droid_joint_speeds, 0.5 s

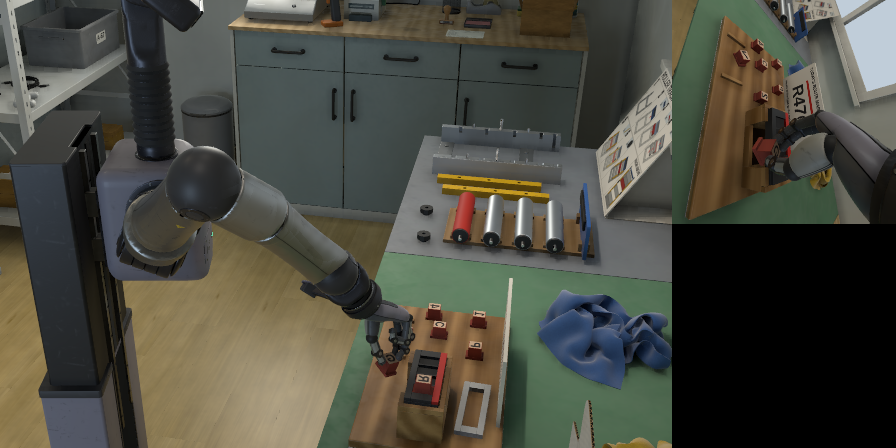R joints 156 43 4 134 49 19 -115, 427 -177 135, 9 -16 -98, 83 55 -1, 17, tips 13 24 104, 20 54 105, 5 52 105, -8 34 49. Torso joints 767. Base. Camera 329 -1302 951, 1 89 -46, 100 -1 0

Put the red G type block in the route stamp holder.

[-0.32, -0.50, 0.57, -0.28, 0.83, 0.91, 0.98, 0.98, 0.000, 0.000, 0.000, 0.000, 0.000, 0.000, 0.000, 0.000, 0.000, 0.000, 0.002, -0.002, 0.000, 0.000, 0.000, 0.000]
